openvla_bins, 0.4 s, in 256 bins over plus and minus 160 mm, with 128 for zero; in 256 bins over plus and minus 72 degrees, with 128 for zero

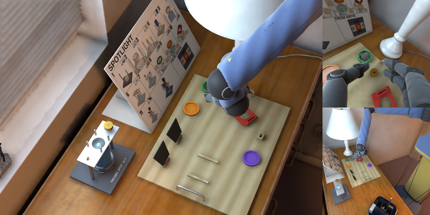R 217 -63 1754, 1 -20 98, 95 -30 -7, 37, tips 0 -30 176, 15 28 178, -15 29 178. Base. Camera 2222, -1 -58 -81

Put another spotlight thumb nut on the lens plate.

130 131 135 129 128 127 62 128 128 128 128 128 128 128 128 128 128 128 128
